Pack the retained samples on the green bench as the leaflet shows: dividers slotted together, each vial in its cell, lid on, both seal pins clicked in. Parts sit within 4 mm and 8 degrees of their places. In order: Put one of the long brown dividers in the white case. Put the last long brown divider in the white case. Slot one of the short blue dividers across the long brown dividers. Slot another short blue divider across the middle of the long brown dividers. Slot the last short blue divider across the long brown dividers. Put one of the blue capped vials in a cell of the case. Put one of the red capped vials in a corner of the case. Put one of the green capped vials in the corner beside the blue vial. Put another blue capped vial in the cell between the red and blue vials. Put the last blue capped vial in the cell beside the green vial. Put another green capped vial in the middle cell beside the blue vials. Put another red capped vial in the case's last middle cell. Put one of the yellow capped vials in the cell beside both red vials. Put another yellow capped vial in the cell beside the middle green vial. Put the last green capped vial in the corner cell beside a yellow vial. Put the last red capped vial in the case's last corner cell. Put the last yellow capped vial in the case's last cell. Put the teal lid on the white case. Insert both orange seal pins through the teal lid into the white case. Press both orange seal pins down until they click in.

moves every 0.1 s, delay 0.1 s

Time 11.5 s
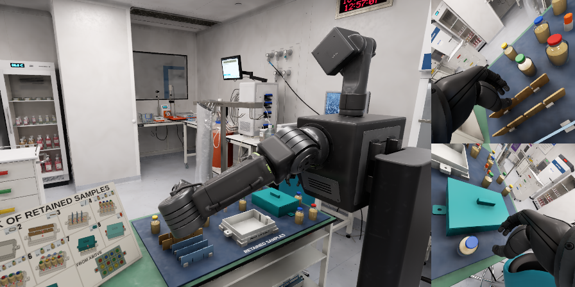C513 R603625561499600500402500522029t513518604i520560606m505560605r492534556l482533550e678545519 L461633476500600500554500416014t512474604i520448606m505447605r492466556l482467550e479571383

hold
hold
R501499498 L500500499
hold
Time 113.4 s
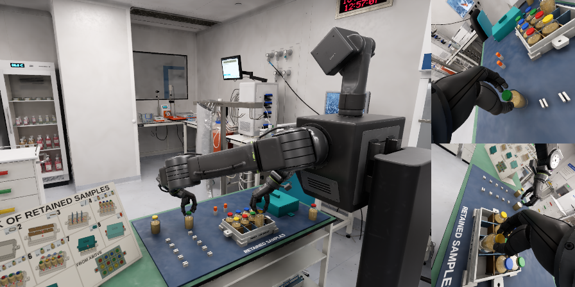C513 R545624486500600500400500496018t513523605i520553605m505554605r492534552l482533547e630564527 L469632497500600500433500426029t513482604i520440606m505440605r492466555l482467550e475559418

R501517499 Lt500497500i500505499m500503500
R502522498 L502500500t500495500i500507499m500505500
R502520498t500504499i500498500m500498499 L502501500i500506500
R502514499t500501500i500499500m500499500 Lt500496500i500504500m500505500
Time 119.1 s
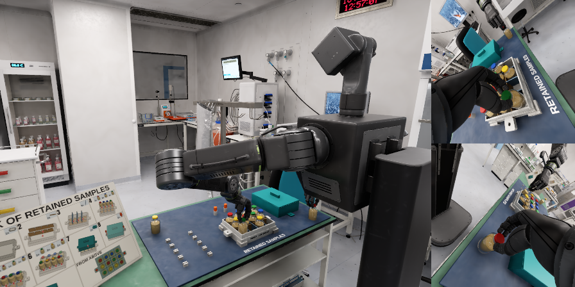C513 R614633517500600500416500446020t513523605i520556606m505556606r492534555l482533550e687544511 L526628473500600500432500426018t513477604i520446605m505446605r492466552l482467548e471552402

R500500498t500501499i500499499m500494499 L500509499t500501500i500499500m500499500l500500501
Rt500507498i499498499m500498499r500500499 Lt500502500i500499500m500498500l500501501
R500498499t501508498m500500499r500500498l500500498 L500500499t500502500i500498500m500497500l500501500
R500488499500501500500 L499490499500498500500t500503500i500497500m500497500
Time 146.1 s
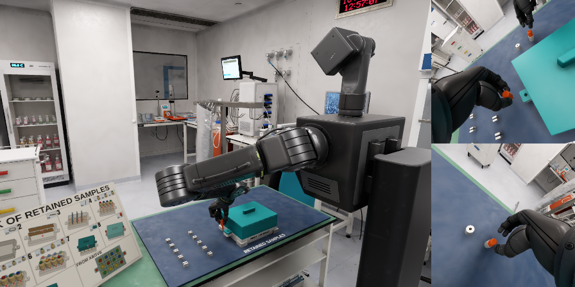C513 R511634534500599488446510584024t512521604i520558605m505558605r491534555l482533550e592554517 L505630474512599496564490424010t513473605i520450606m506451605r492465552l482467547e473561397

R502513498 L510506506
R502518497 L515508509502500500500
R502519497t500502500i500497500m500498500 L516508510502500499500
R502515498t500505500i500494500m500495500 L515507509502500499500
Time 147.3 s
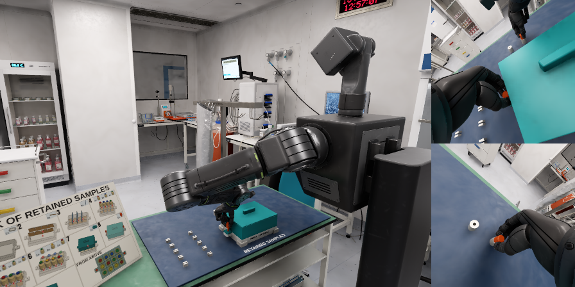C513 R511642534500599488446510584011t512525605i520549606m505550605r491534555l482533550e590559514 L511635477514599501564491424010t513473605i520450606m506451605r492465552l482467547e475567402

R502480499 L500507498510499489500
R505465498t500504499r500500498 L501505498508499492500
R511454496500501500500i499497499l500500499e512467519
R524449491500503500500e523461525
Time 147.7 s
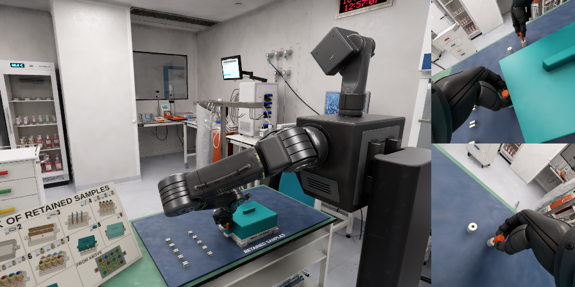C513 R511636533499599488446510584011t512527605i521549606m505551605r491534553l482533548e592556516 L511637477525596510564491424010t513473605i520450606m506451605r492465552l482467547e475567397

R539450486500504500500e532458528 L502501500
R553460481500504499500e541462528
R563471476499504499500
R569483474499504499500
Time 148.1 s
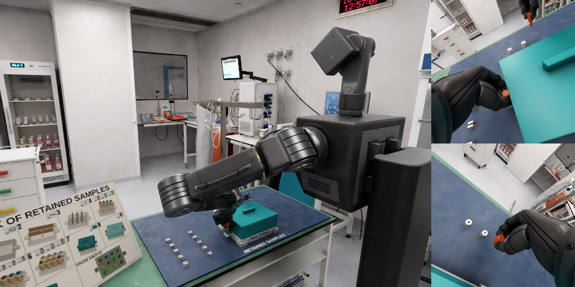C513 R522621529499599489449509586011t512527605i520549606m505551605r491534552l482533547e601544524 L511637477526596511564492424010t513473605i520450606m506451605r492465552l482467547e475567396

R571491472499504499500
R572498472499504499500e545494515
R572504472499504499500e544499512
R570513473499504499500e541506509
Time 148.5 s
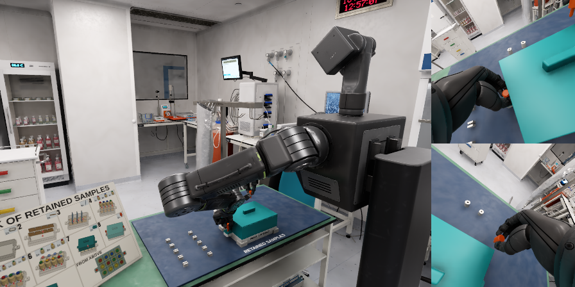C513 R543619520498599488453509588011t512527605i520549606m505551605r491534552l482533547e616539530 L511637477526596511564492424010t513473605i520450606m506451605r492465552l482467547e475566396

R565521475499504499500e535512506
R550528480499504499500t502504499r500501499e525519503
R533531487e513521500
R517524493
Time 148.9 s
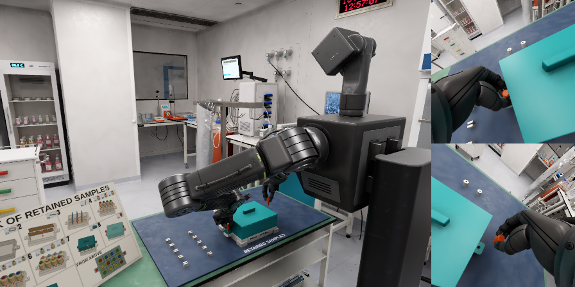C513 R561625512498599488457510590011t512527605i520549606m505551605r491534552l482533547e628542532 L511637477526596511564492424010t513473605i520450606m506451605r492465552l482467547e475567396

R508514496500501499500
hold
hold
hold
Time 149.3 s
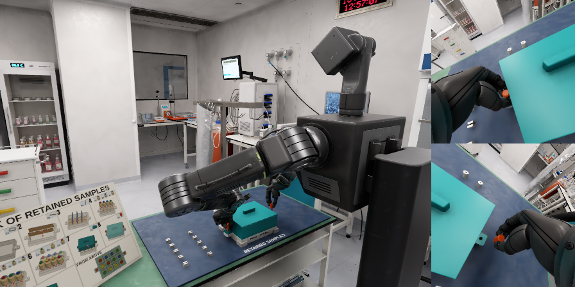C513 R563630511498599488458511590011t513527605i520549606m505551605r491535552l482533547e629546531 L511637478526596511564492424010t513473605i520450606m506451605r492465552l482467547e475567396

hold
hold
hold
R500500500
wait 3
R496502496500500501500
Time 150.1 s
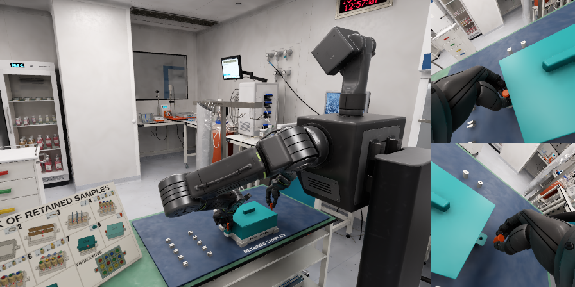C513 R563630511499599488458511590011t513527605i520549606m505551605r491535552l482533547e629546531 L511637478526596511564492424010t513473605i520450606m506451605r492465552l482467547e475567396

R492505493
R487507490
R486508488500500501500
R487507490
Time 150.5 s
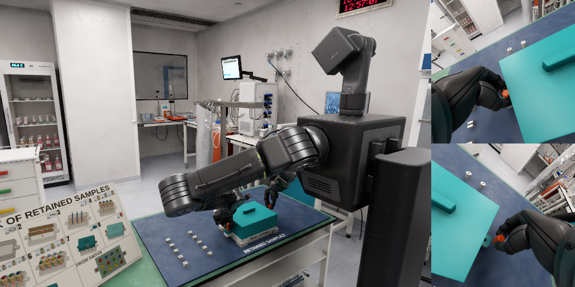C513 R560631509498599488458510590011t513527605i520549606m505551605r491535552l482533547e626548531 L511637478526596511564492424010t513473605i520450606m506451605r492465552l482467547e475567396

R491506492
R495505495500500501500
R498504497
R500504498
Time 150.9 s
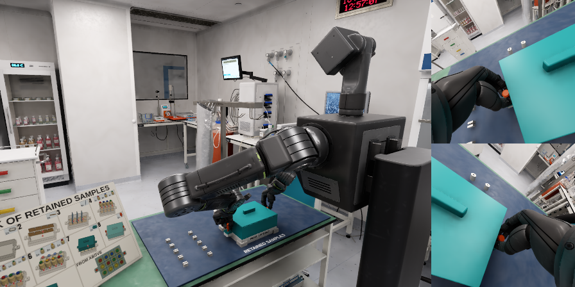C513 R557633507497599488458510590011t513527605i520549606m505551605r491535552l482533547e622551530 L511637477526596511564492424010t513473605i520450606m506451605r492465552l482467547e475567396

R501505499499500501500
R501507500497500505500e506505500
R502508500495501509500e514505502
R502508501494501512500e520508502
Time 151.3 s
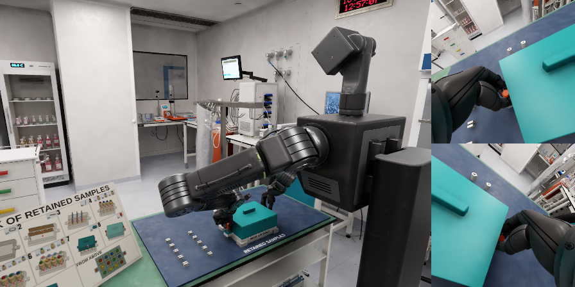C513 R557635507495599486458510590011t513527605i520549606m505551605r491535552l482533547e623552530 L511637477526596511564492424010t513473605i520450606m506451605r492465552l482467547e475567396

R502507500494502513500
R502506500495501510500
Rt499504499
R501502499
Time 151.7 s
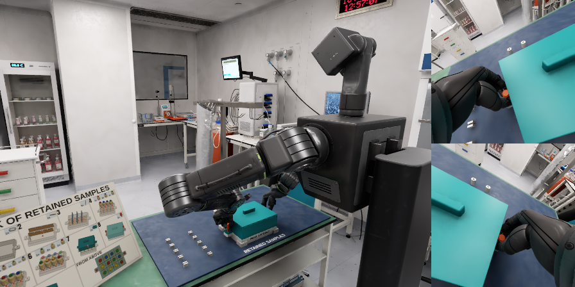C513 R557637507483597481458510590010t513527605i520548605m505550605r491535552l482533547e629555530 L511637477525596511564492424010t513473605i520450606m506451605r492465552l482467547e475567396

hold
hold
R501503498t500506498m500498500 L500502498t500493498i499504499
R502506498t500512496i499494498m500495499 L500504496t501486496i498507498m499505499r500500499
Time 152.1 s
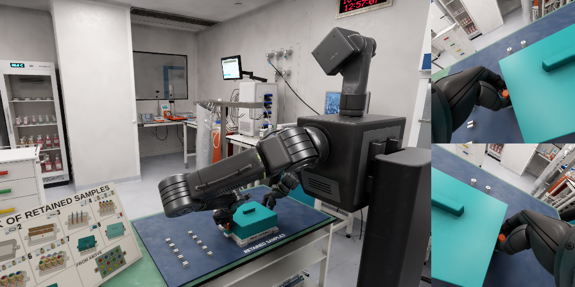C513 R557637507481596480458510590010t513527604i520548605m505551605r491535552l482533547e630555530 L511637477526596511564492424010t513473605i520450606m506451605r492465552l482467547e475567396

R502508498t501520492i498491496m500492497r500500498l501501498 L500506496t502479492i498511496m499508497r500500498l500499499
R502508498t502521492i498489496m499490496 L500507497t502477491i498512495m499510496l500500498
R501507498t502521492m499489495 L501507498i498513495m500510495r500500498
R501507498r500501498l500500498 L501507499i497513495r500500498l500500498
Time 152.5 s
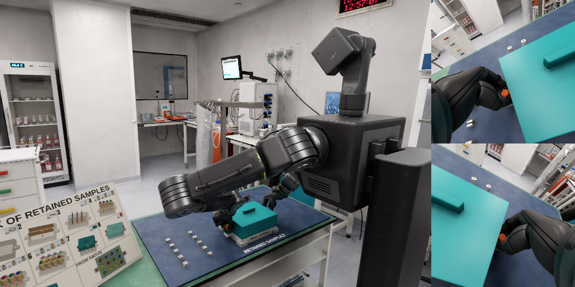C513 R557639507481596480458510590008t512529604i520547605m505551605r492535550l482534546e630556530 L511639477525596511564492424007t512471604i521451605m505452605r492465550l482466545e475567395

R501508499 L501507499
R501508499r500501498 L501507499t503479491r500499498e500501505
R501508499 L501507499
hold
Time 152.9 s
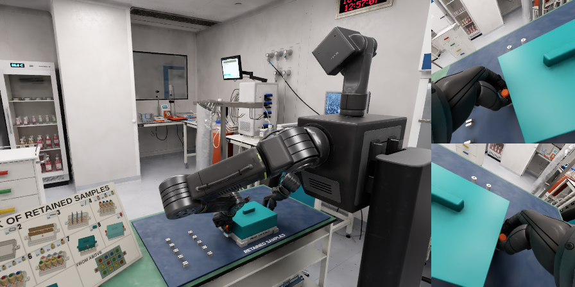C513 R557640507481596481458510590007t513529604i520546605m505550604r492536548l482534544e630557529 L511640477525596511564492424007t512471604i521451605m506452604r492465548l482466544e476568395

Rm500491497r500501499l500501499
Lt504478491m499508497r500499499l500499499
hold
hold
R501503499t500516494i498494497m500494499 L501503499t503484494i497510496m500505498
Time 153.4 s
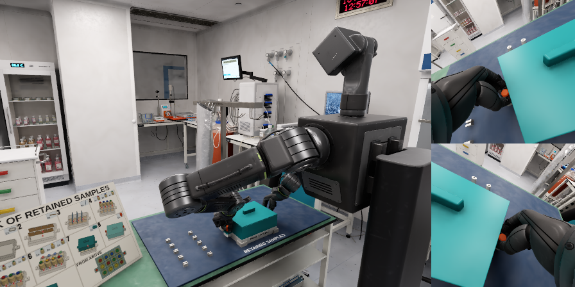C513 R557640507481596481458509590007t513528604i520546605m505550604r492536547l482535543e630557529 L511640477525596511564492424007t512471604i521451605m505453604r492464547l482465543e475567396

R501500499t500512496i498496498m500496500 L501501499t503488496i497508497m500503499
Rt501508498i499497499 L501500499t503491498i498507498m500502501
R501499499t500506498i499497499m500497499 L501499499t502493498i498506498m500501501
R501498499t500505499i499498500m500498500r500499501l500500501 L501498499t502494499m500500501r500500501l500500501
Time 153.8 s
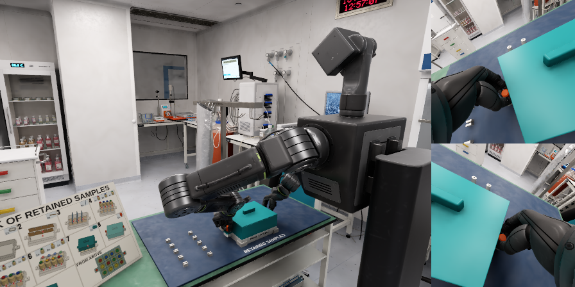C513 R557640507481596480458510590008t513528604i520547605m505550604r492537547l482535543e630557529 L511640477525596511564492424008t512472604i521451606m505453605r492464547l482465543e475567396

R501497498t500504499r500499502 L501498499i498505498r500501502
R501496499t500503499i499499499m500498500l501499502 L502497499t502495499i499504499r500501503l501501502
Rr500499503l501499502 L502496499t502495499l501501502
R501497499t500502499i500498499l501499502 Lt502496499r500501502l501501503
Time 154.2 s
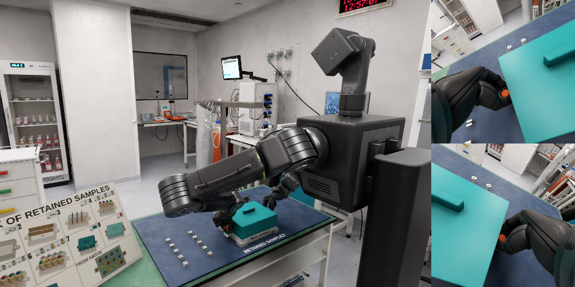C513 R557639507481596480458510590010t513527604i520548605m505551605r492536549l482534544e631557530 L511639477525596511564491424009t512473605i520450606m505451606r492465549l482466544e475567396

Ri500498500m500498499r500499502l500500502 Li499504499r500501502
Rt500502500r500499502l500500502 Lt501497499r500501502
Ll500500501
Lr500500501
Rr500500501 Lr500500501l500500501
Rt500501499i500499499m500498499 Lt501498500i499503499m500502499
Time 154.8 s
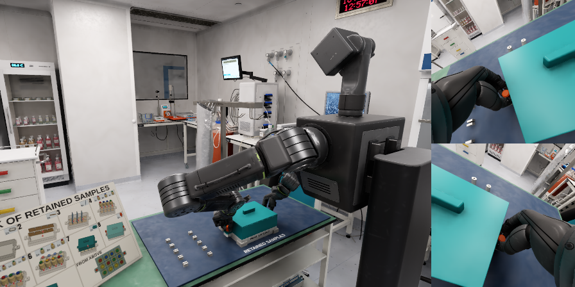C513 R557639507481596480458510590011t513526605i520548606m505551605r492534553l482534547e631557530 L511639477526596511564491424010t512473605i521449606m505450606r492466552l482466547e475567395

Rt500501500i500499500m500499500 L501499499t500499500i500501500m500501500
R502501499t500499500i500501500m500501500r500500499 L501500499t500501500i500499500m500499500r500500499l500500499
Rt500499500i500502500m500502500 Lt500501500i500498500m500498500
R501500499t500498500i500503500m500502500 L501499499t500502500i500498500m500498500
R501493499t500497500i500503500m500503500e498494501 L501492500t500503500i500497500m500497500
R500485500t500494500i500507500m500505500r500500501e500488503 L501485500t500506500i500494500m500493500r500500501l500500501
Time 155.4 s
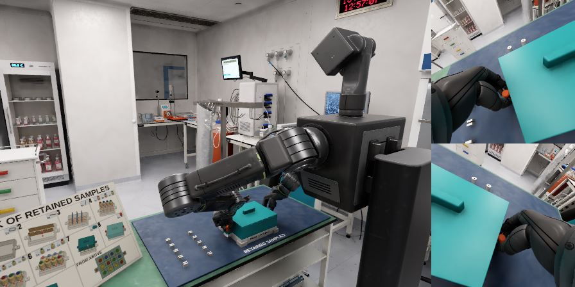C513 R557639506481596480458510590014t512525605i520550606m505553606r492534552l482534547e631557530 L511639477525596511564492424013t512474605i521447606m505448607r492466552l482466547e475567395

R500483502t500496500i500508500r500500502l500500501e500486503 L499483502i499494499m500494499r500500502
R499486505t500498500i500506500 L496486504t501503500i499496499
R496491511r500500502l500500501 L493492509i499499499r500500502l500500501
R494497514r500500502l500500501 L490496512l500500501
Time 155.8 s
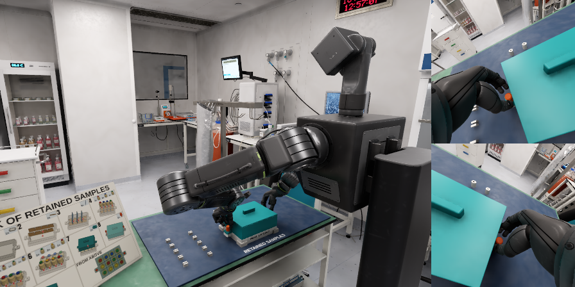C513 R557635507481596480458510590025t512521605i520558606m505558606r492534553l482534548e631554530 L510635477525596511564492424025t512479605i520442606m505442606r492466553l482467548e474565395

R495502513m501500500 L492502511i500501500r500500502l500500501
R497507508i500499500l500499502 L495507506l501501502
R500510503 L498510502
R501510500 L500510499
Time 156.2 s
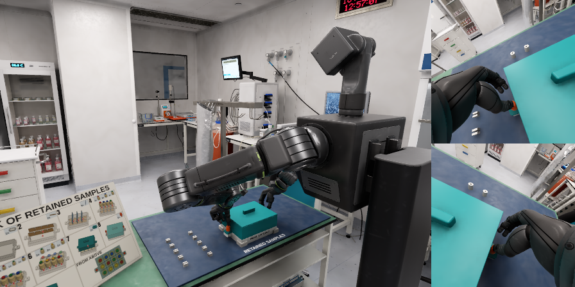C513 R555635511481596480458510590025t512521605i520558606m505558606r492534555l482533549e631553531 L508635481526596511564491424025t513479605i520442605m505442606r492466555l482467549e474564397

R501510499 L501510499
Lt499499500
Lt499500500
hold
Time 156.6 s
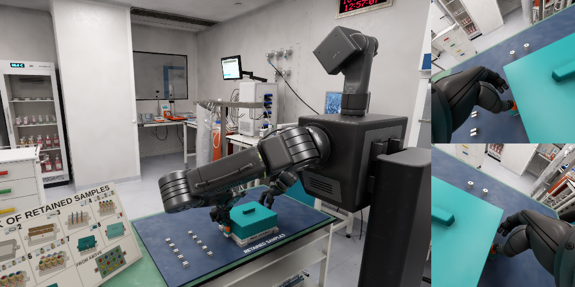C513 R556636511481596480458510590023t513522604i520557606m506558606r492534555l482533550e631553530 L508636480526596511564492424024t514479604i520442605m505442606r492466556l483468550e475565397

R500507500 Lt498500500
hold
R500506500 L500506500
R500499500 L500500500
R500491500e500492502 L500491500
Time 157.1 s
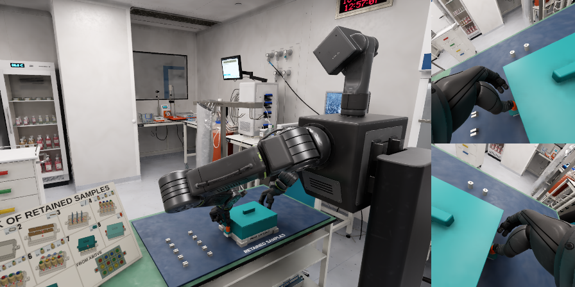C513 R555636511481596480458511590024t513521604i520557606m506558606r492534555l482533550e631553530 L508636481526596510564491424025t513479604i520442605m505442606r492466556l483468550e475565398

R500482499502498500500 L500482500500502502500
R501471499504495499500 L501471499500505504500
R505458498507490497500 L501458496499510507500t501500500
R508449499509486495500e506458505 L500449493498514510500t501500500e492471493
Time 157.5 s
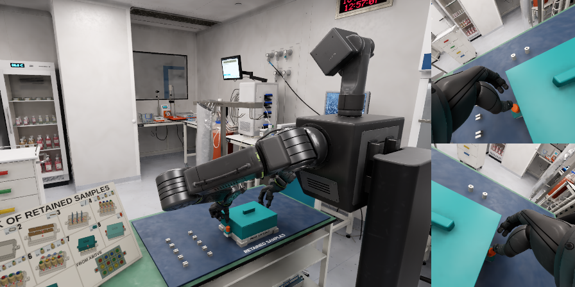C513 R555631512483597481455509589024t513521605i520557606m506558606r492534555l482533550e631550531 L507631481524597510562492422024t512479604i520442605m505442606r492466556l483468550e474563397

R515446503510483494500 L494446488497517512500m500501500
R523450507511481494500 L487450482497519513500
R534464512511481493500e541470500 L479464473496519513500
R542479514511481493500e553489497 L473479466496519513500
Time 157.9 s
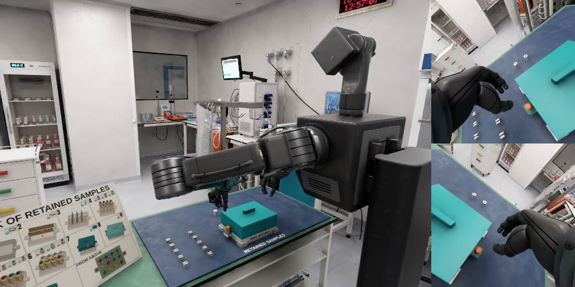C513 R560615513491599490441503581024t513521605i520557606m506558606r492534555l482533550e635538532 L504615477513599504548498412024t513479604i520443605m505443606r492466556l483468550e471554393

R542494514510484494500e556504496 L474494467497516511500
R535503512508487496500e547512495 L479503472498513509500
R523506508505491497500e531511495 L486506482
L492505490499505503500
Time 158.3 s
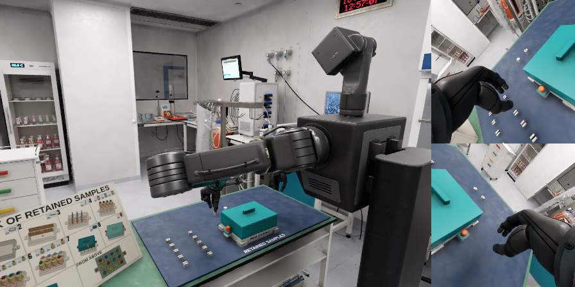C513 R572612517498600499428500570024t513521605i520557606m506558606r492534555l482533550e651536531 L496612468502600501533500406024t513479604i520443605m505443606r492466556l483468550e472547380

R505503502
hold
hold
hold
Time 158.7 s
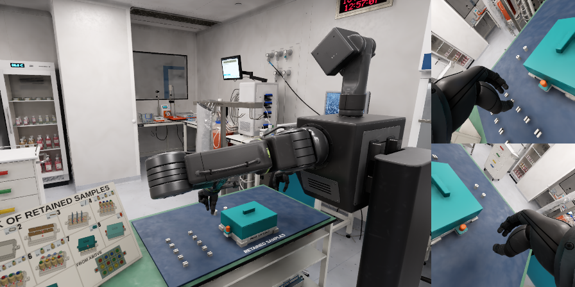C513 R574613518500600500426500567024t513521605i520557606m506558606r492534555l482533550e655538530 L494614467500600500530500405024t513479604i520443605m505443606r492466556l483468550e473547377

hold
hold
hold
R501500499 L501500499
